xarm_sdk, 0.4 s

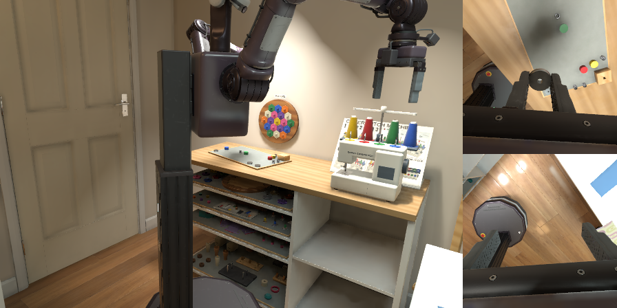R 399 -433 1201, 0 0 -100, 0 -100 0, 110. L 339 579 1057, 0 0 -100, 100 -4 0, 27. Base. Camera -269 -1091 1251, 31 92 -25, 95 -32 3
right.set_servo_cartesian([399.2, -432.8, 1200.6, 180.0, 0.1, 0.0])
right.set_gripper_position(850)
left.set_servo_cartesian([339.1, 579.1, 1057.1, -180.0, 0.0, 87.7])
left.set_gripper_position(210)
base.move(0.0, 0.0, 0.0)

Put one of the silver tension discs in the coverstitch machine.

right.set_servo_cartesian([399.0, -432.8, 1200.7, 180.1, 0.1, 0.0])
left.set_servo_cartesian([338.9, 579.2, 1057.2, -179.9, -0.1, 87.7])
left.set_gripper_position(181)
base.move(0.0, 0.0, -9.9)
